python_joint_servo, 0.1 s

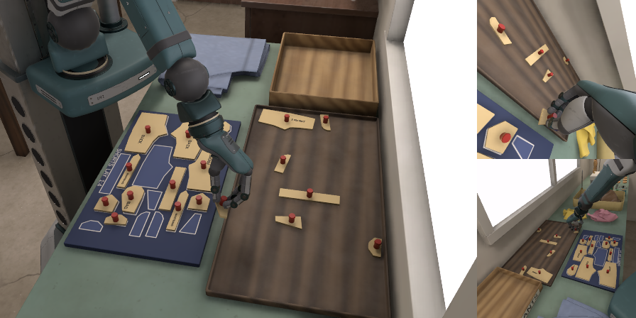R joints 6 24 114 9 -35, 592 -60 81, 0 -35 -94, 92 37 -14, 7, tips 15 35 125, 25 57 126, 7 57 125. Torso joints 556. Base. Camera 1023 -493 738, -50 55 -67, 74 67 0
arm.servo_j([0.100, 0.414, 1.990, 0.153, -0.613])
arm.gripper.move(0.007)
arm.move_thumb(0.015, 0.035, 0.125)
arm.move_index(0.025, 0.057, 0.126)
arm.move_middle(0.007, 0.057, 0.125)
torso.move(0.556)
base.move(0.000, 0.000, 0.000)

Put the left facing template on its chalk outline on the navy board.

arm.servo_j([0.147, 0.292, 2.181, 0.095, -0.659])
arm.gripper.move(0.000)
arm.move_thumb(0.015, 0.037, 0.124)
arm.move_index(0.024, 0.055, 0.125)
arm.move_middle(0.006, 0.057, 0.125)
